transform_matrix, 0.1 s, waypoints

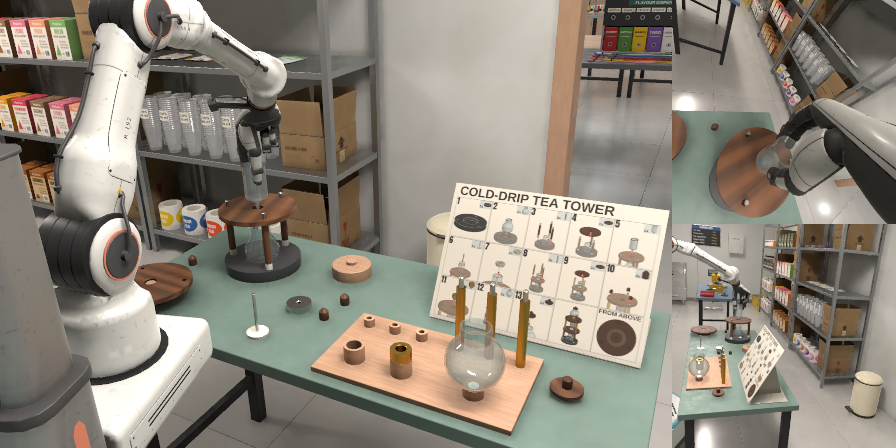R 721 2 257, 0 -1 -100, 85 53 0, 49, tips 23 30 177, 34 101 178, 9 100 178, -15 61 80, -31 60 72. Camera -640 -561 731, 89 24 -39, 23 -97 -5
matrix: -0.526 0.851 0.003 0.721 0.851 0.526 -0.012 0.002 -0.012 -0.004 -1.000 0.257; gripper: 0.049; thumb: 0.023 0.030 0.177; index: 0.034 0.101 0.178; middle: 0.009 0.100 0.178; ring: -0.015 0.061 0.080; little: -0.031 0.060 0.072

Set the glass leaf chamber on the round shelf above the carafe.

matrix: -0.526 0.850 0.011 0.722 0.850 0.526 -0.006 0.001 -0.011 0.006 -1.000 0.245; gripper: 0.035; thumb: 0.025 0.049 0.172; index: 0.033 0.091 0.176; middle: 0.009 0.091 0.175; ring: -0.014 0.060 0.079; little: -0.030 0.059 0.072
